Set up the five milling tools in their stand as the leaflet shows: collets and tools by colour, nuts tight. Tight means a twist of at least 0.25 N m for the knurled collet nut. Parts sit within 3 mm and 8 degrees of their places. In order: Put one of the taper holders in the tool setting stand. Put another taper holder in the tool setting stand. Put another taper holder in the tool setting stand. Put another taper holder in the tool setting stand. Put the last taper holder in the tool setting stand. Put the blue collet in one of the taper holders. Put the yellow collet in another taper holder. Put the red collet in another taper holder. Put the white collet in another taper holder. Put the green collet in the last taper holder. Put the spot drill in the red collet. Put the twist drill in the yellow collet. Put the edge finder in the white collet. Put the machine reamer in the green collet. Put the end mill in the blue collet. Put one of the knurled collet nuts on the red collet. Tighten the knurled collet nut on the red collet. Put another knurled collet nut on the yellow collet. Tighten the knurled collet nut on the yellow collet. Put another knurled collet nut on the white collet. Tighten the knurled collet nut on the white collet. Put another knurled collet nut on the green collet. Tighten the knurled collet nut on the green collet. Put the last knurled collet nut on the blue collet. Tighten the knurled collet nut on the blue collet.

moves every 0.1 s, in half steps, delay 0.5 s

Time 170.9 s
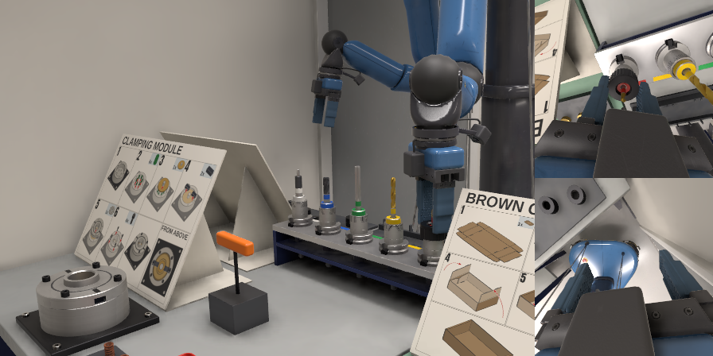C512 R536551670482598496476499597094e619524686 L563570473500600500500500600040e595519546

L498500501500604500500
L498500501500564500500
L499500498500526500500
hold
hold
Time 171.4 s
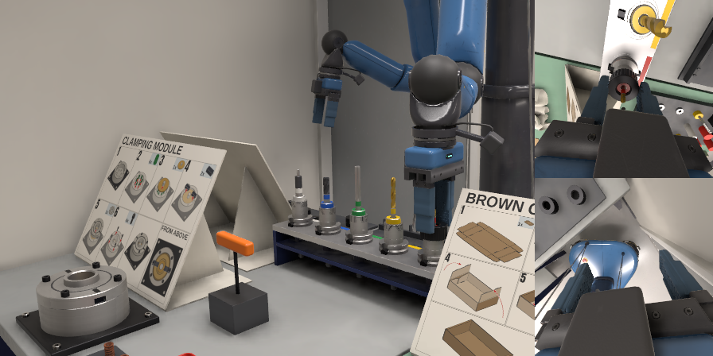C512 R536551670482598496476499597094e619524686 L563570473500600499586500551041e595520546

L499500498500502500510
L499500498500502500507
hold
hold
hold
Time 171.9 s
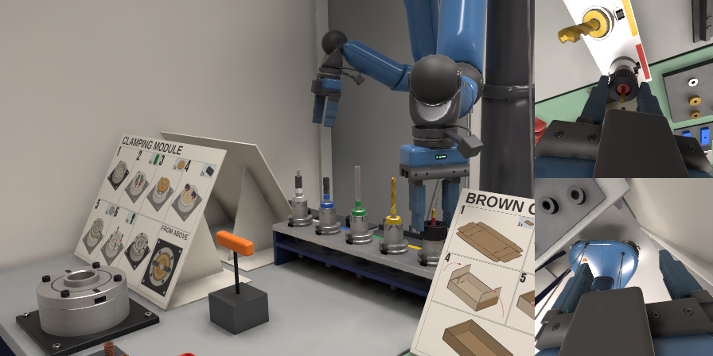C512 R536551671482598496476499597094e619524686 L563570473500600500599500514041e595520546

hold
L501496502
L501480502
L501462504500498500503
L504454519499486498500
L508456541496470498500
L512470573492450496500
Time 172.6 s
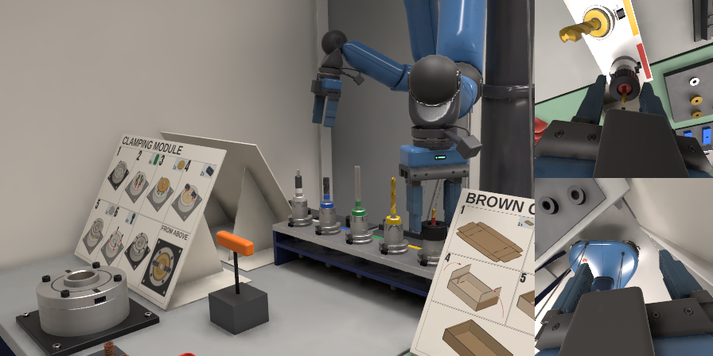C512 R536551670482598496476499597094e619524686 L563570473500600500599500514048e595519546

L513484600491438494500
L505498614494438495500
L498510617494446495500
L488524617495462494500
L478534614500476493500
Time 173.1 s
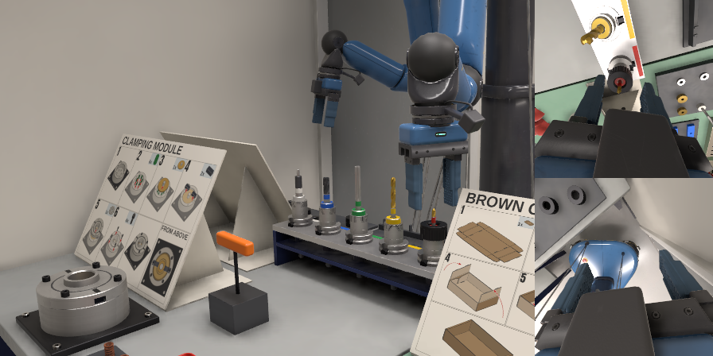C512 R536551670482598496476499597094e619524686 L565560482502600496593499536051e597522554

L473540610502484493500
L472544609502490496500
L470542610502492496500
L474540612502492499500
L475538614501490502500
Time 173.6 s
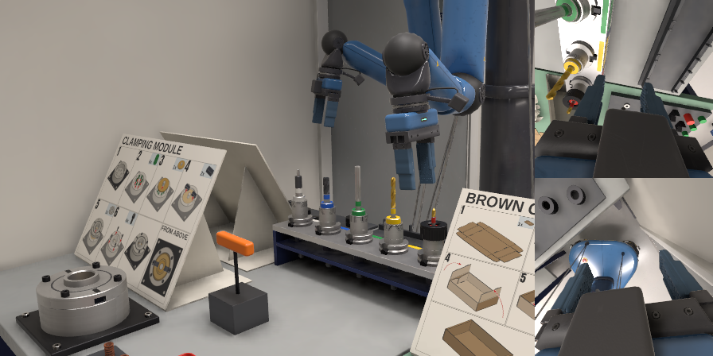C512 R536551671482598496476499597094e619524686 L563562511510599492571499570051e608525576

L478536617501486504500
L479534616503486508500
L481536617504486509500
L481536617506486511500
L482536616506488511500
